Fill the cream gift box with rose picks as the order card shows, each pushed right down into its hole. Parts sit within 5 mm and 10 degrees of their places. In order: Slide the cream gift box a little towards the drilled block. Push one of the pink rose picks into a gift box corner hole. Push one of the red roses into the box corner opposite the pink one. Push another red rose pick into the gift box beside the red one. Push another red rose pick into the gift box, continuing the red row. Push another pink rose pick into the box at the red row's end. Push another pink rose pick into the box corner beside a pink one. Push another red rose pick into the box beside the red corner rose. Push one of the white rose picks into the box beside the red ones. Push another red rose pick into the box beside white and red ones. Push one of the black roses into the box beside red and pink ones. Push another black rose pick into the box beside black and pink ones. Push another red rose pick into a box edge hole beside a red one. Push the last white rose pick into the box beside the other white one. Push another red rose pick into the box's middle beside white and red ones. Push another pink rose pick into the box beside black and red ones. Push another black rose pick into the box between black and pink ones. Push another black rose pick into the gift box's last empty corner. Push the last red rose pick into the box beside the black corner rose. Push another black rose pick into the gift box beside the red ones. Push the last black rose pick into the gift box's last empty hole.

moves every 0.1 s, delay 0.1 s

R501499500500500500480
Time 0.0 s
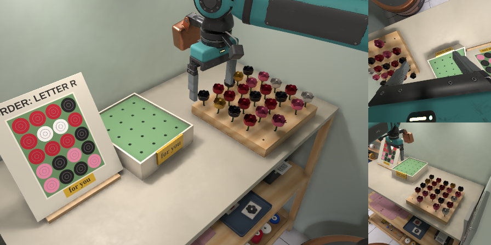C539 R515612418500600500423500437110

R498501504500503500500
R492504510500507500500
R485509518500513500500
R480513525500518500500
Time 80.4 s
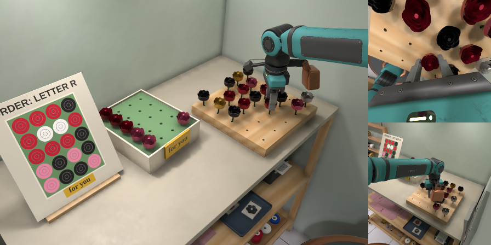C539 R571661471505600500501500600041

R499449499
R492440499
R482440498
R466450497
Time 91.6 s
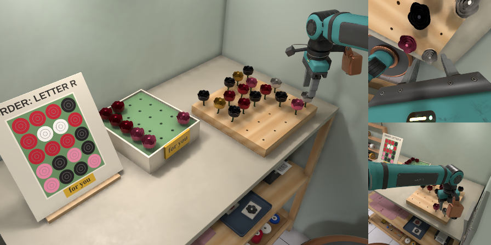C539 R605654482505600500501500600056

R501509499
R502517499
R501520499
R501517499
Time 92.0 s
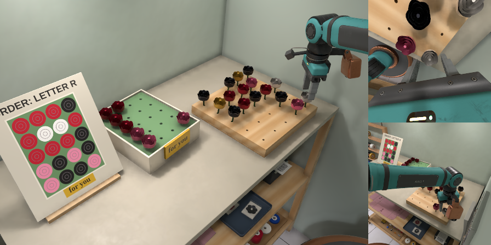C539 R605659482505600500501500600056

R500510499
R500504499
hold
hold
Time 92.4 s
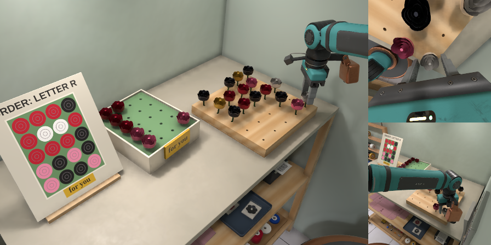C539 R605662482505600500501500600056

R500499499500500500482
hold
hold
hold
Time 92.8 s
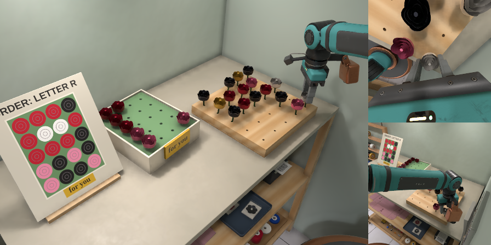C539 R605662482505600500501500600041

hold
R500499499500500500496
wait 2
R500490499
R500479499
R500461499
R498447498
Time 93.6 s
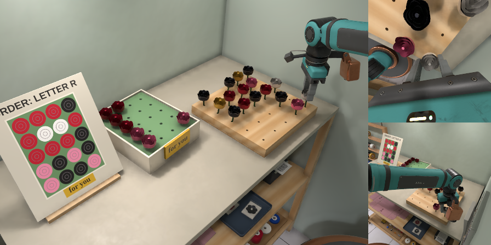C539 R605658482505600500501500600041

R490439497
R480439495
R464450492
R451463490
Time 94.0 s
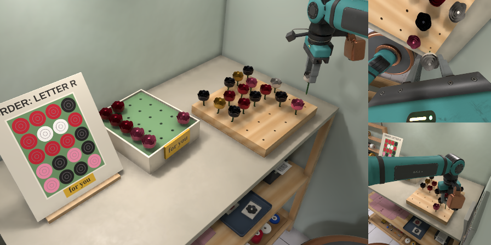C539 R601639481505600500501500600041

R440479488
R435489487500499501500
R433496486
R432499486500499502500
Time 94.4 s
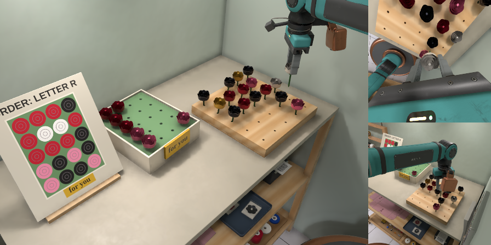C539 R579631478505600500501500600041

R432500486500499502500
R432500486500498502500
R432499486
R432500486
